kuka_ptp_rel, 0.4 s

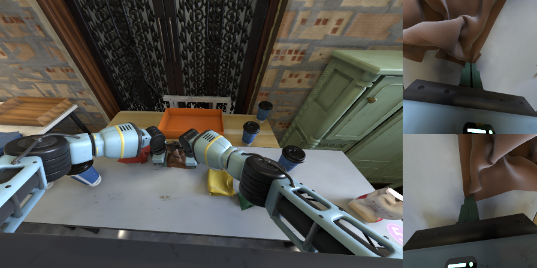R joints 83 -15 -84 33 65 -76 -44, 533 72 13, -1 0 -100, 100 8 -1, 0. L joints 93 32 -104 74 82 -64 -39, 541 221 13, 0 -1 -100, -100 -8 0, 2. Torso joints 460. Base. Head 3 45. Camera 159 4 630, 71 4 -71, 5 -100 0

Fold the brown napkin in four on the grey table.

R: GRIP(4.0)
L: PTP_REL {A1 -0.05, A2 -0.15, A3 0.12, A4 -0.55, A5 0.17, A6 -0.03, A7 -0.46}
L: GRIP(3.5)
